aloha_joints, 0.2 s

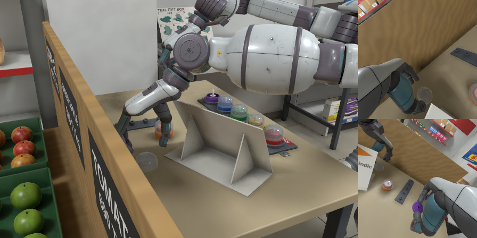R joints 146 59 -102 109 69 -68 58, 801 -274 139, 5 0 -100, 100 -4 5, 16, tips 24 32 134, 26 81 135, 9 56 78. L joints 132 18 -97 63 75 -60 41, 1010 8 70, -1 0 -100, -99 17 1, 66, tips 21 -15 153, 30 -101 154, 6 -101 154. Torso joints 298. Base. Camera 1241 702 477, -38 -82 -43, -91 41 1
[2.310, 0.319, -1.693, 1.093, 1.312, -1.039, 0.711, 0.55, 0.021, -0.015, 0.153, 0.030, -0.101, 0.154, 0.006, -0.101, 0.154, 2.545, 1.025, -1.784, 1.904, 1.198, -1.184, 1.004, 0.13, 0.024, 0.032, 0.134, 0.026, 0.081, 0.135, 0.009, 0.056, 0.078, 0.298, 0.000, 0.000, 0.000]

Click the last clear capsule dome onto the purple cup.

[2.301, 0.322, -1.699, 1.102, 1.297, -1.023, 0.726, 0.55, 0.021, -0.015, 0.153, 0.030, -0.101, 0.154, 0.006, -0.101, 0.154, 2.562, 1.135, -1.789, 2.021, 1.233, -1.165, 0.925, 0.00, 0.025, 0.045, 0.129, 0.028, 0.068, 0.130, 0.009, 0.056, 0.078, 0.297, 0.000, 0.000, 0.000]
